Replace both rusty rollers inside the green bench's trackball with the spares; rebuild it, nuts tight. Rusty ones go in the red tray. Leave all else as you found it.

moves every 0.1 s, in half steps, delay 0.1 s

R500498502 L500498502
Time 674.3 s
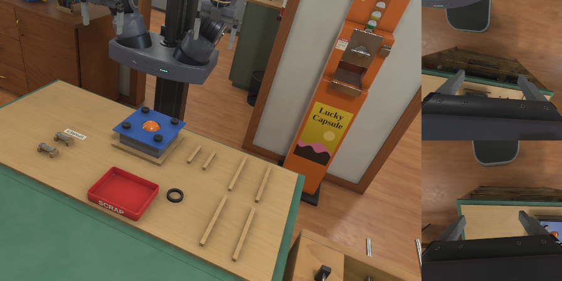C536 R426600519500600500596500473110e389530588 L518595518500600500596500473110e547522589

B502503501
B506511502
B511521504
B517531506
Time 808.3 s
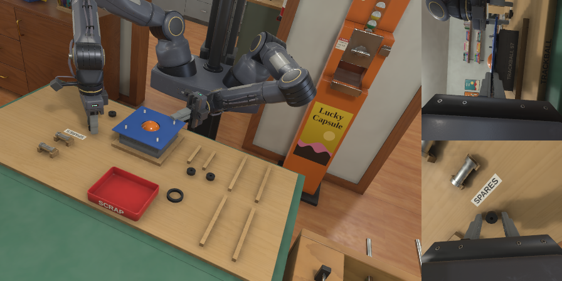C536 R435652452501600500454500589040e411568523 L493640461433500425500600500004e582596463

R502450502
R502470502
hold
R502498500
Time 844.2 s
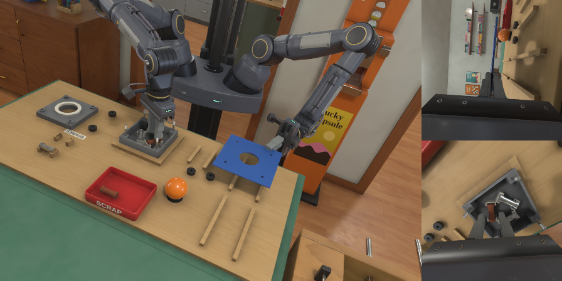C536 R483644443500600500439500579029e433566501 L565634431433500426500600500004e630564497

hold
hold
R498510502
R500522500
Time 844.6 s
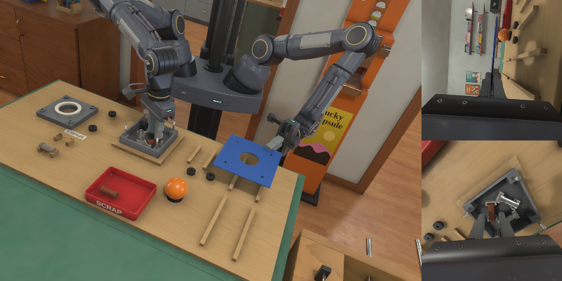C536 R483644443500600500439500579029e433566501 L565634431433500426500600500004e630564497

R500528500
R500526502
R500520502
R498510502
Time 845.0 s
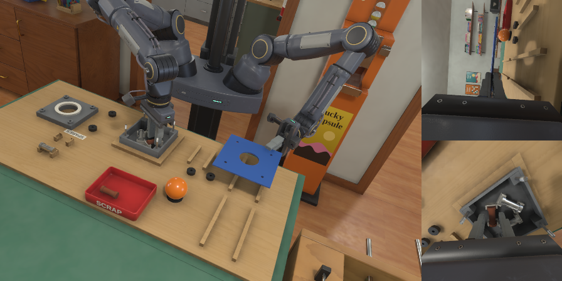C536 R483649442500600500439500579029e434569500 L565634431433500426500600500004e630564497

R498504502
hold
hold
R500498502500500500472
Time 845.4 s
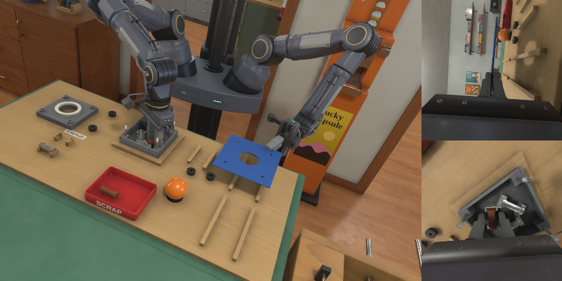C536 R483651442500600500439500579029e434569499 L565634431433500426500600500004e630564497

hold
hold
hold
hold
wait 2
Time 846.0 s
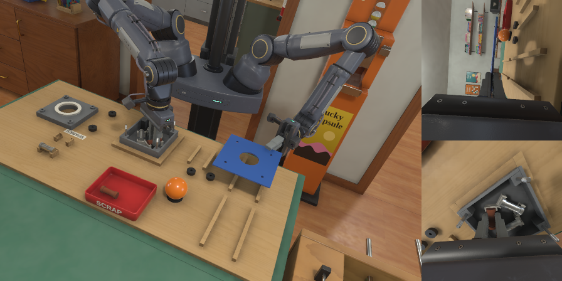C536 R483651442500600500439500579013e434569499 L565634431433500426500600500004e630564497

hold
R500480502
R500458502
R498434500498502500500
R498424492496506502500e505474510
